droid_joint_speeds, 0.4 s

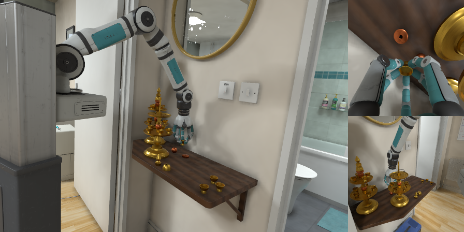R joints 25 48 95 6 29 -95, 607 -235 74, 14 0 -99, 42 91 5, 28, tips 0 -23 145, 20 -7 144, 13 17 145, -13 18 145, -21 -7 145. Torso joints 732. Base. Camera -397 -694 384, 87 46 -16, 48 -87 9

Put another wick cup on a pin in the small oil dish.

[0.18, -0.54, 0.32, 0.03, 0.24, 0.01, 0.91, 0.000, 0.000, 0.000, 0.000, 0.000, 0.000, 0.000, 0.000, 0.000, 0.000, 0.000, 0.000, 0.000, 0.000, 0.000, 0.000, 0.000, 0.000, 0.000]
